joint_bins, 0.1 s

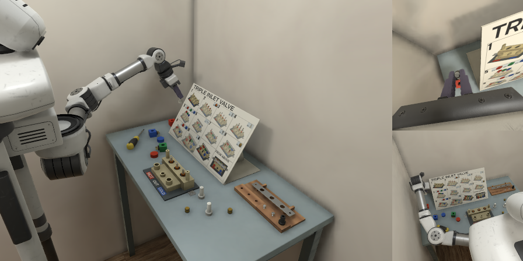R joints -76 92 69 73 89 83 10, 802 382 159, 47 -6 -88, -12 -99 0, 12. Torso joints 544. Base. Camera 208 -750 646, 46 75 -47, 86 -51 1

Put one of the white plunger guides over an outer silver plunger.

122 131 123 138 122 134 126 17 128 128 128 128
